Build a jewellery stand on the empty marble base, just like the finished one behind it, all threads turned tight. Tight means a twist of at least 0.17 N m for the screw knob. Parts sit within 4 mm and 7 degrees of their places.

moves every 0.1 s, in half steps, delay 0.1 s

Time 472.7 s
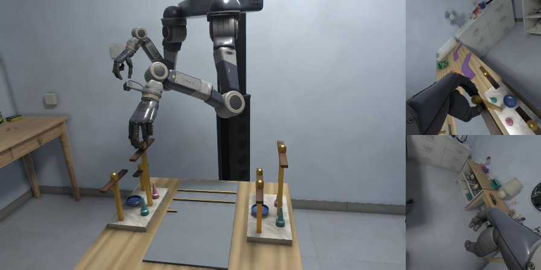C520 R395552633500600500416500446030t515524625i524570626m507569625r490540566l479539559e445567672 L445585473499600500522500597028t515475624i524432625m506432626r490460566l479461559e520568519

L501498502499418498500
L501498504499462498500
hold
hold
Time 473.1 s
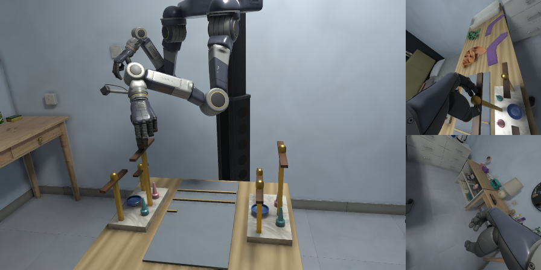C520 R394552633501600500416500446030t515524625i524570626m507569625r490540566l479539559e445567672 L445585473500600499465500594028t515475624i524432625m506432626r490460566l479461559e507564515

hold
hold
hold
L500498500t500496500i500504500m500505500
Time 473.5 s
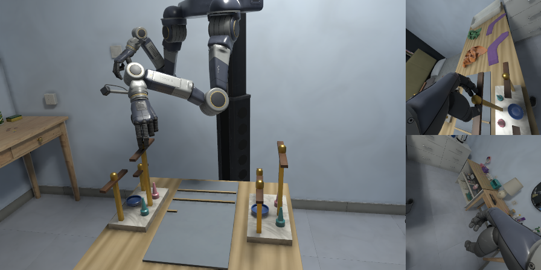C520 R395552633500600500416500446030t515524625i524570626m507569625r490540566l479539559e445567672 L446585473500600500465500594028t515475624i524432625m506432626r490460566l479461559e507564515

Lt500495500m500506500
Lt499495500i500505500m500506500
L504500501500498500500t499496500i500505500m500506499
Lt500501500i500505500m500501499
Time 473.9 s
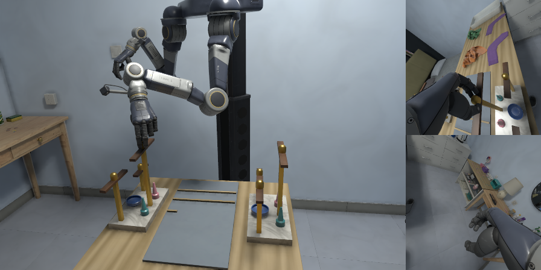C520 R395552633500600500416500446030t515524625i524570626m507569625r490540566l479539559e445567672 L445585473500600500465500594020t515471625i524436625m506437626r490460566l479461559e507564515

L502498499i500505500
Li500505500
L502500499500506500500
L502500501500538500500t500491498i499502499m500503499e534508501
